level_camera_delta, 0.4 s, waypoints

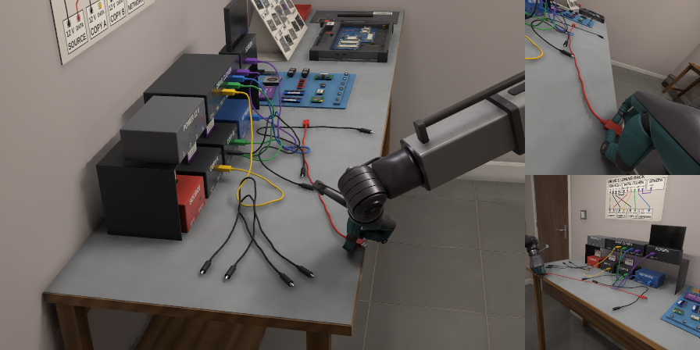R 154 779 1187, -24 96 13, 60 5 80, 0, tips 19 34 104, 18 61 104, 7 32 69, -8 29 64, -17 31 56. Base. Camera 777, -2 46 89, 100 4 0

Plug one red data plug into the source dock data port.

R482503440499501500500t500509495i501491495m500500500r500500499l501500501 B500500500
